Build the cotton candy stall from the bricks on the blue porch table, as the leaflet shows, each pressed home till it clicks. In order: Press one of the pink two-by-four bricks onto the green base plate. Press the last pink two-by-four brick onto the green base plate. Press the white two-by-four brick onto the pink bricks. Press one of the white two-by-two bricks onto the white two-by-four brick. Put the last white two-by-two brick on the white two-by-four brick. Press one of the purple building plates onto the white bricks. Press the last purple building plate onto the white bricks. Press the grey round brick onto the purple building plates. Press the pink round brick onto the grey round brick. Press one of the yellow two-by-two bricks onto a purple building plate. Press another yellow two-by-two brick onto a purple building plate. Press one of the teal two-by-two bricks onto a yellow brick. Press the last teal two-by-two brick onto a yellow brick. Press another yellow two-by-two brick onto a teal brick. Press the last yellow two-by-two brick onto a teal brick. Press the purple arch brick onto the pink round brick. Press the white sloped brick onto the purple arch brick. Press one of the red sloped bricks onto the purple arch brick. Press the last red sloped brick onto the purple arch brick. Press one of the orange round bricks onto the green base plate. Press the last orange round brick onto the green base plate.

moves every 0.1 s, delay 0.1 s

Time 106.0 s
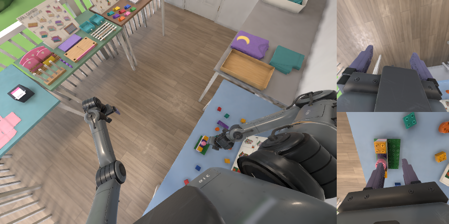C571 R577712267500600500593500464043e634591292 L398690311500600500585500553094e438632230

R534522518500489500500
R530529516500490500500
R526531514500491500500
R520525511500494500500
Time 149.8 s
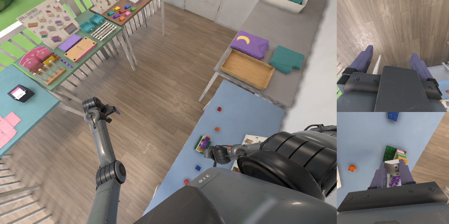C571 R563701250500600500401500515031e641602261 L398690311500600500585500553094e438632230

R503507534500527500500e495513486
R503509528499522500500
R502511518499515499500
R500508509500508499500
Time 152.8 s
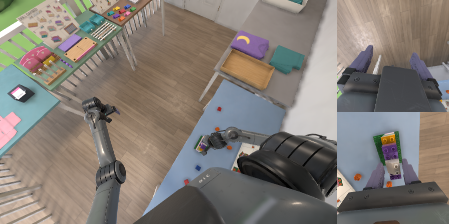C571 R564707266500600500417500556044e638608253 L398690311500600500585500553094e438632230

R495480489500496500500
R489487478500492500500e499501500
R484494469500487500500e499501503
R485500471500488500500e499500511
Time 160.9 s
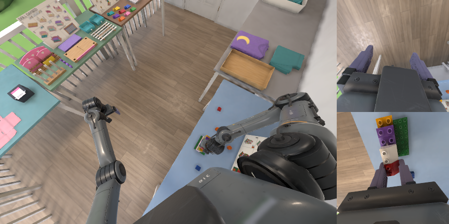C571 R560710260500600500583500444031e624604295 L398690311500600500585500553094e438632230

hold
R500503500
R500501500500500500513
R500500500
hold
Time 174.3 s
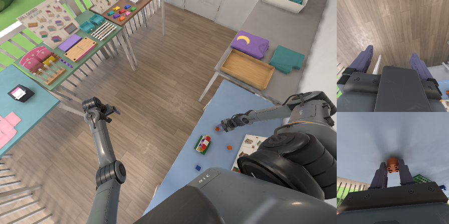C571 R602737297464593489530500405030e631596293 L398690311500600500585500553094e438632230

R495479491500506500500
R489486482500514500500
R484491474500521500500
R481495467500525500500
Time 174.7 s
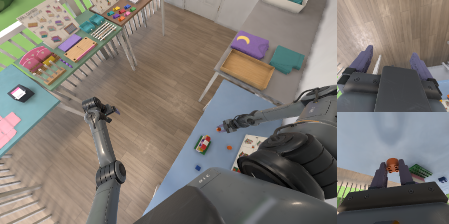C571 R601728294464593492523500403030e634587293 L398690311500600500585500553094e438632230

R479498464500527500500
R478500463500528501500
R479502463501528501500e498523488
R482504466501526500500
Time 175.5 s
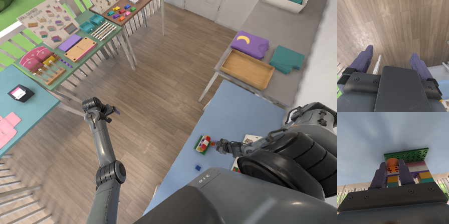C571 R584730265468593520447500415030e634602282 L398690311500600500585500553094e438632230

hold
hold
hold
R495502502
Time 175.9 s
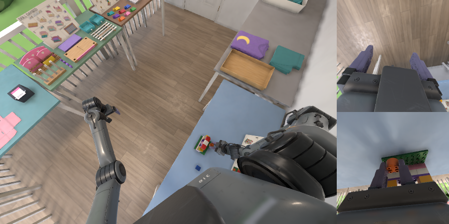C571 R583732264469593521444500417030e633605280 L398690311500600500585500553094e438632230

R491503506
R490504507
R492504505
R496506502
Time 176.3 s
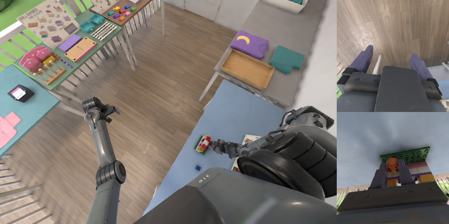C571 R580733266469593521444500417030e632606281 L398690311500600500585500553094e438632230

R499507501
R500507501
R500506500
R500507500
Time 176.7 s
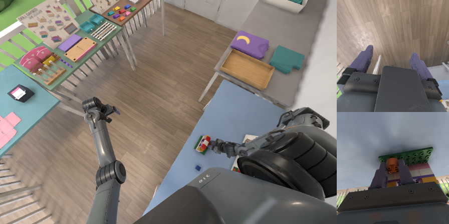C571 R579736266469593520444500417030e631608280 L398690311500600500585500553094e438632230

R500508500
R500508500
hold
hold
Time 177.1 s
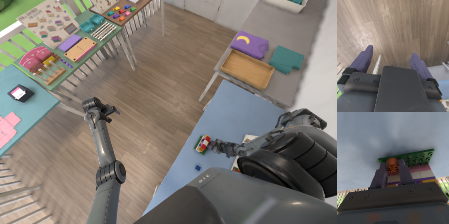C571 R579737266468593521444500417030e631609280 L398690311500600500585500553094e438632230

R500503501
R500501501500500499514
hold
hold
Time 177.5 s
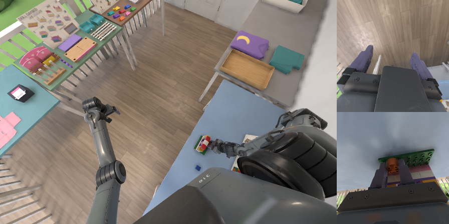C571 R579737266469593521444500417030e631609280 L398690311500600500585500553094e438632230

hold
R500497499
R504487497
R509477495
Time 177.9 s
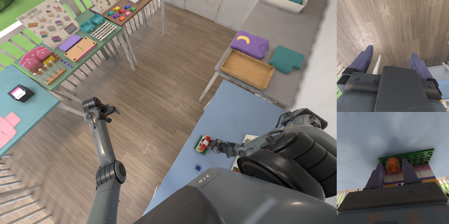C571 R579736266469593521444500417044e631609280 L398690311500600500585500553094e438632230

R513475494500497500500
R515479494500492500500
R519487495500485500500
R524494496500478500500
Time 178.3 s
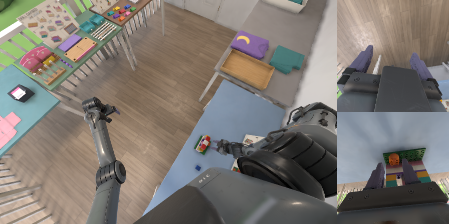C571 R585726264468593518452500412044e635600282 L398690311500600500585500553094e438632230

R528498497500474500500
R530499496500472500500
R531501496500471500500
R531502496499471500500
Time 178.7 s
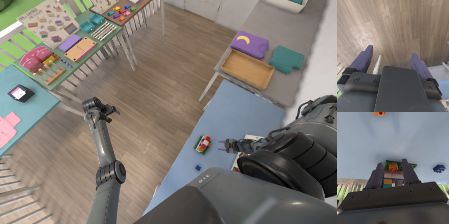C571 R598725262463593504491501400044e637592286 L398690311500600500585500553094e438632230

R531503496499471500500
R531505496500471500500
R531506496500472500500
R530506497500473500500
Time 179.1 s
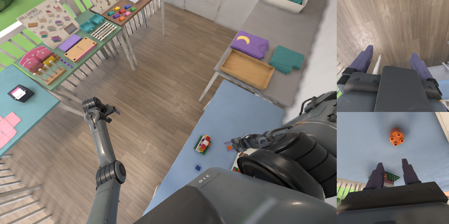C571 R612727260465593487535500406044e637589288 L398690311500600500585500553094e438632230

R524505498500478500500
R517504497499485500500
R508502498500492500500
hold
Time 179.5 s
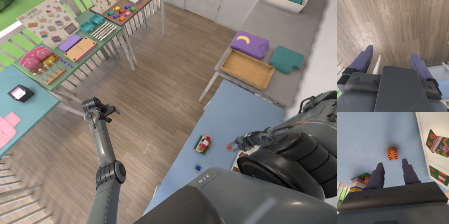C571 R621729259470593477561500421044e636589288 L398690311500600500585500553094e438632230

R501500500500500499500
hold
hold
R499507501
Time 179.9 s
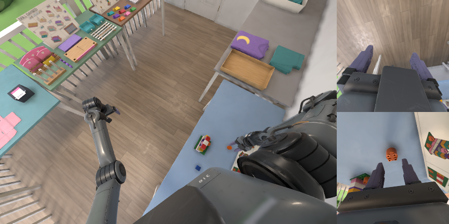C571 R622729259471593477562500421044e636589288 L398690311500600500585500553094e438632230

R500514501
R499518500
R500517499
R500514499e494514499
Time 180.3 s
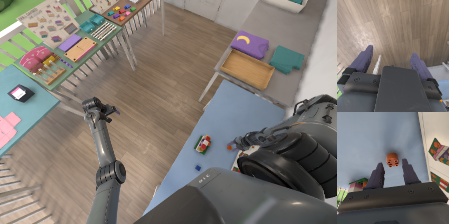C571 R621736259471593477562500421044e635594287 L398690311500600500585500553094e438632230

R500510500500500500460
R500505501500500500460
R501501499500500500460
hold
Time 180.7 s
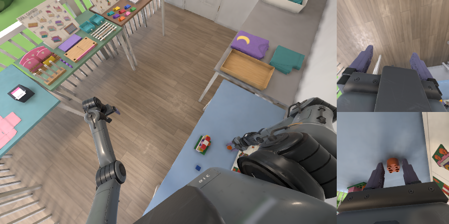C571 R621739259471593477562500421041e633599287 L398690311500600500585500553094e438632230

R500500500500500500467
hold
R500498500
R500488500
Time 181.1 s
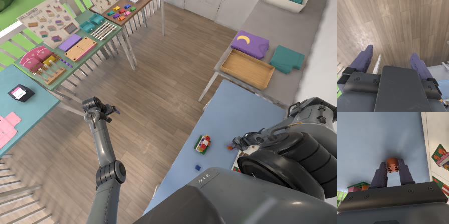C571 R621739259471593477562500421030e633599287 L398690311500600500585500553094e438632230

R499477500500501500500
R495475500500504500500
R487479498500509500500
R476485495500517500500
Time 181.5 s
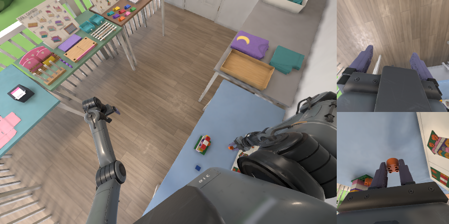C571 R620730259470593479558500418030e635591288 L398690311500600500585500553094e438632230

R468491494500524501500
R462494493500528501500
R460495492500530500500
R460496493500530500500
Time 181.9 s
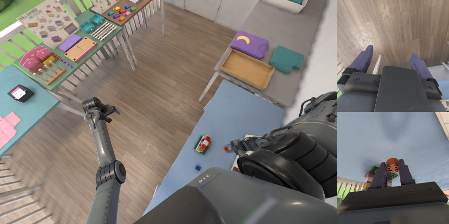C571 R605726256464593491523500403030e637589287 L398690311500600500585500553094e438632230

R460498493500530500500
R460500492500530500500
R460503492501530500500
R463506493501528500500
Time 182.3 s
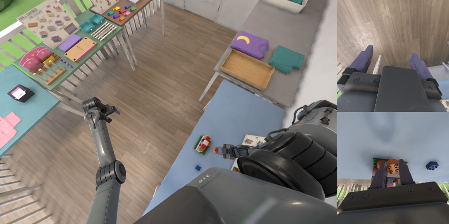C571 R587725253464593508477500403030e636596283 L398690311500600500585500553094e438632230

R468510494500525500500e490531483
R478514496500518500500e489528486
R487516498500511500500
R495510499500505500500
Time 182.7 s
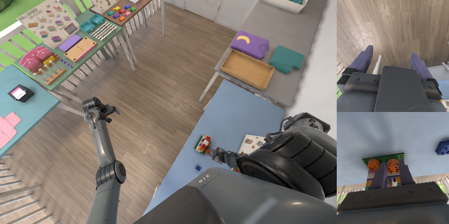C571 R575730251469593520446500416030e633609275 L398690311500600500585500553094e438632230

hold
R500500500
hold
hold
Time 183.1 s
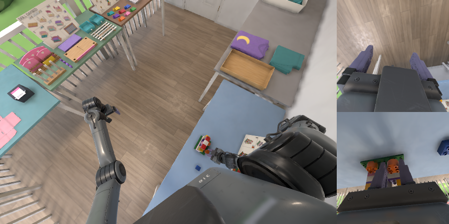C571 R574732250469593521444500417030e631612274 L398690311500600500585500553094e438632230

R501498499498502497500
R502497498496505493500
R502498498495506493500
R502500498496505494500
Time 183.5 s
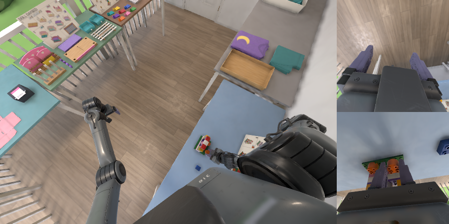C571 R574731250476595518440500420030e631612274 L398690311500600500585500553094e438632230

R502501499497503496500
R500500499
hold
hold
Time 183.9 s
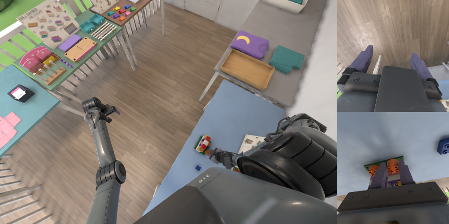C571 R575731249481597516437500423030e631611275 L398690311500600500585500553094e438632230

R496502503
R492504506
R490505507
R492505506
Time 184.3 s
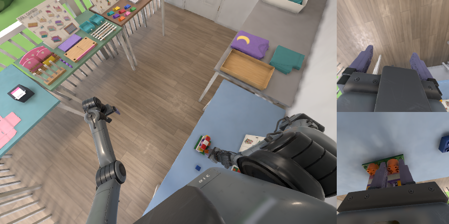C571 R573732251481597516437500423030e631612275 L398690311500600500585500553094e438632230

R496505504
R499506501
R500507500
R499507500
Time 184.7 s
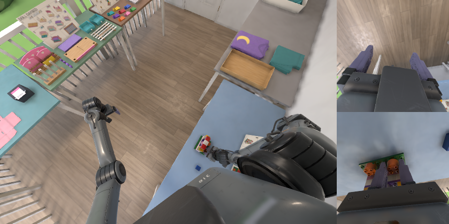C571 R571735252481597516437500423030e629614275 L398690311500600500585500553094e438632230

R499507500
R500508500
R500508500500500500500
hold
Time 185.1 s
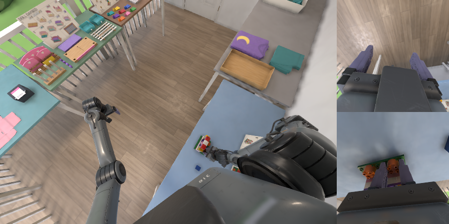C571 R571737252481597516437500423030e628615275 L398690311500600500585500553094e438632230

hold
R500503500
R500501500500500499514
hold
hold
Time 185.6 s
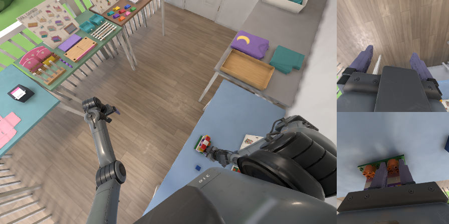C571 R571737252481597516437500423030e629615275 L398690311500600500585500553094e438632230

hold
R499500500
hold
R500498500
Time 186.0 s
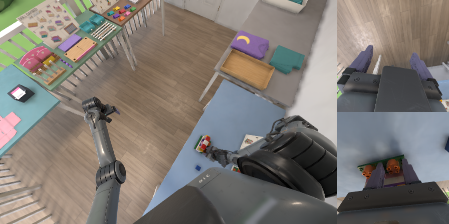C571 R571737252481597516437501423044e628615274 L398690311500600500585500553094e438632230

R502490498
R505479496500500500540
R509471494500500500540
R513467492500500500540
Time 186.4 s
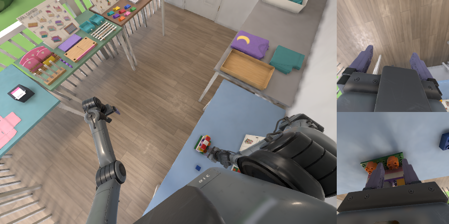C571 R572730251481597516437500423044e630612275 L398690311500600500585500553094e438632230

R519468488500500500540
R522472486500500501536
R519479487
R514487490
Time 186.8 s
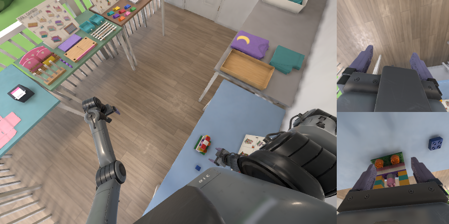C571 R580717246481597515437500423084e636602277 L398690311500600500585500553094e438632230

R507494495
hold
R501500500
hold
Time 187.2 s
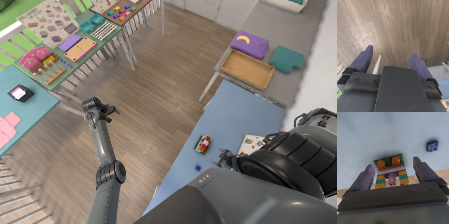C571 R583714244481597516437500423094e638600276 L398690311500600500585500553094e438632230

hold
hold
hold
hold
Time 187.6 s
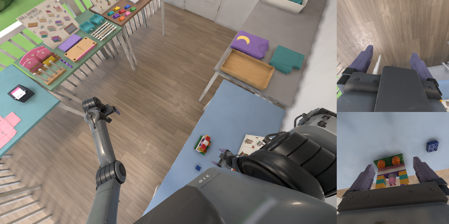C571 R583714244481597516437500423094e638600277 L398690311500600500585500553094e438632230

hold
